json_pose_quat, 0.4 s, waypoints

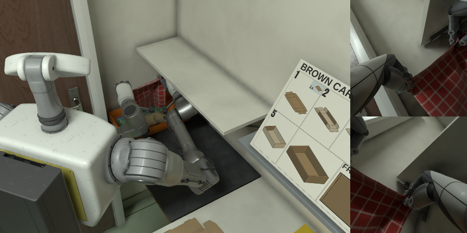R 771 -1 244, 66 68 -32, 22 23 95, 0, tips 17 41 135, 26 54 136, 6 52 136, -11 51 131. L 628 122 224, 59 52 -61, -46 -40 -79, 0, tips 17 -42 135, 25 -53 135, 7 -53 136, -11 -51 132. Base. Camera -462 -523 1108, 72 27 -64, 34 -94 -1
{"right": {"position": [0.771, -0.001, 0.244], "rotation": [0.218, 0.304, 0.754, 0.540], "gripper": 0.000, "thumb": [0.017, 0.041, 0.135], "index": [0.026, 0.054, 0.136], "middle": [0.006, 0.052, 0.136], "ring": [-0.011, 0.051, 0.131]}, "left": {"position": [0.628, 0.122, 0.224], "rotation": [0.402, -0.818, 0.370, -0.179], "gripper": 0.000, "thumb": [0.017, -0.042, 0.135], "index": [0.025, -0.053, 0.135], "middle": [0.007, -0.053, 0.136], "ring": [-0.011, -0.051, 0.132]}, "base": [0.000, 0.000, 0.000]}

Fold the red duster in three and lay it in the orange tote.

{"right": {"position": [0.778, 0.006, 0.248], "rotation": [0.223, 0.290, 0.741, 0.564], "thumb": [0.019, 0.059, 0.129], "index": [0.023, 0.043, 0.131], "middle": [0.006, 0.046, 0.133]}, "left": {"position": [0.634, 0.131, 0.233], "rotation": [0.411, -0.814, 0.367, -0.185], "thumb": [0.019, -0.058, 0.129], "index": [0.023, -0.045, 0.132], "middle": [0.006, -0.047, 0.133]}}
